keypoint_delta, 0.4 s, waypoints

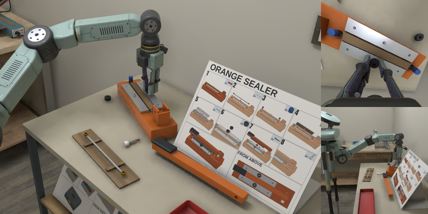R -16 699 1237, 0 100 0, -76 0 65, 22. Base. Camera 1630, 2 53 85, 100 -3 0

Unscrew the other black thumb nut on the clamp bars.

R500500500503500534496500466 B500500500
